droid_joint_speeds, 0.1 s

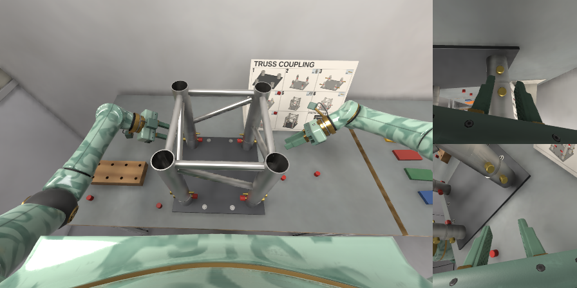R joints 66 51 -92 63 -64 75 -89, 473 -279 94, -8 72 -69, 80 -36 -47, 42. L joints 30 26 -19 74 102 -88 113, 521 183 93, 18 -72 -67, 96 -1 27, 31. Torso joints 392. Base. Head 0 57. Camera 118 0 635, 54 0 -84, 0 -100 0

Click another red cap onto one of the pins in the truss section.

[0.26, 0.03, -0.35, 0.01, -0.30, 0.25, 1.22, 0.62, 0.00, 0.00, 0.00, 0.00, 0.00, 0.00, 0.00, 0.71, 0.000, 0.000, 0.000, 0.00, 0.00, 0.00]
